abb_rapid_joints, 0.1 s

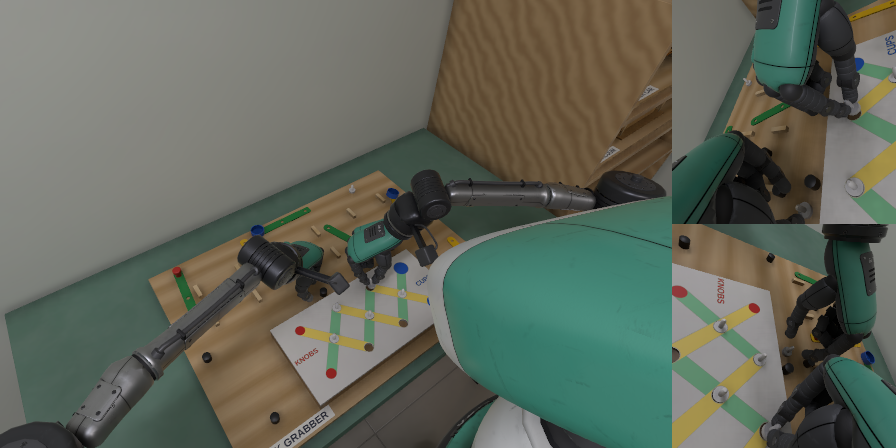R joints 73 60 -66 125 74 -67 8, 437 -114 858, -7 -10 -99, 58 81 -12, 0, tips 15 37 124, 17 53 126, 6 45 63, -10 43 56, -22 41 51. L joints 97 39 -95 109 73 -48 20, 493 -12 851, 0 0 -100, -56 83 0, 11, tips 15 -29 124, 15 -66 125, 6 -43 74, -10 -40 66, -22 -39 60. Torso joints 190. Base. Camera 109 220 1502, 54 -41 -73, -59 -81 2
T_ROB_R: MoveAbsJ [72.7,59.9,-66.5,125.0,73.8,-66.8,7.8], vmax, fine, tool0;
T_ROB_R: g_MoveTo 0.0;
T_ROB_R: Set_thumb [14.8,37.0,124.2];
T_ROB_R: Set_index [16.7,52.6,125.7];
T_ROB_R: Set_middle [6.4,45.1,63.0];
T_ROB_R: Set_ring [-10.1,43.3,55.7];
T_ROB_R: Set_little [-21.7,41.5,51.0];
T_ROB_L: MoveAbsJ [97.3,38.6,-95.4,108.8,72.8,-48.2,19.9], vmax, fine, tool0;
T_ROB_L: g_MoveTo 11.0;
T_ROB_L: Set_thumb [15.2,-28.5,124.4];
T_ROB_L: Set_index [15.4,-65.6,125.1];
T_ROB_L: Set_middle [6.2,-43.3,73.8];
T_ROB_L: Set_ring [-9.9,-40.3,66.0];
T_ROB_L: Set_little [-21.6,-39.4,59.5];
Set_torso [190.4];
Set_base [0.0,0.0,0.0];

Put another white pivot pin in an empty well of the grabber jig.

T_ROB_R: MoveAbsJ [72.7,59.9,-66.5,124.9,73.8,-66.8,7.7], vmax, fine, tool0;
T_ROB_R: Set_thumb [15.9,47.6,120.2];
T_ROB_R: Set_index [18.3,41.2,120.7];
T_ROB_R: Set_middle [6.4,44.3,62.6];
T_ROB_R: Set_ring [-10.2,43.7,55.4];
T_ROB_R: Set_little [-20.8,40.6,51.9];
T_ROB_L: MoveAbsJ [97.2,38.7,-95.4,109.0,72.3,-48.0,20.2], vmax, fine, tool0;
T_ROB_L: g_MoveTo 10.3;
T_ROB_L: Set_thumb [15.3,-28.6,124.4];
T_ROB_L: Set_index [15.2,-65.4,125.0];
T_ROB_L: Set_middle [6.2,-43.3,73.5];
T_ROB_L: Set_ring [-10.0,-40.0,65.4];
T_ROB_L: Set_little [-21.1,-39.5,58.6];
Set_base [0.0,-0.2,0.0];
